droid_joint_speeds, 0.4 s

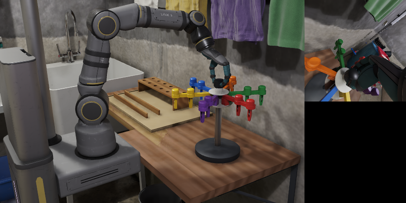R joints 25 5 17 96 -38 70 81, 456 -153 268, 0 1 -100, 20 -98 -1, 26, tips 12 20 104, 17 60 105, 3 58 105. Torso joints 501. Base. Camera -318 -1054 632, 46 82 -34, 86 -50 -3

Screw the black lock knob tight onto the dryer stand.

[-0.01, 0.44, 0.13, -0.54, -0.07, 0.75, 0.79, 0.86, 0.000, 0.000, 0.000, 0.000, 0.000, 0.000, 0.000, 0.000, 0.000, 0.000, 0.000, 0.000, 0.000]
